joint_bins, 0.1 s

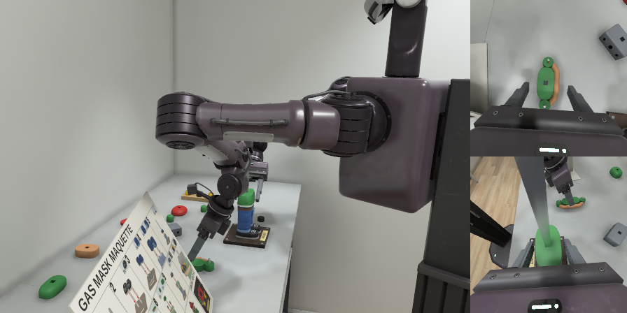R joints 98 25 -120 81 -37 50 -140, 490 2 136, -36 61 -71, 86 51 1, 61. L joints 93 47 -118 118 -72 -37 14, 451 249 57, 38 25 -89, 55 -84 0, 78. Torso joints 714. Base. Camera -264 904 536, 65 -73 -22, -74 -67 3

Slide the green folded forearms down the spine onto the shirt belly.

130 129 127 128 127 130 127 140 125 128 127 125 132 125 125 181 128 128 128 128
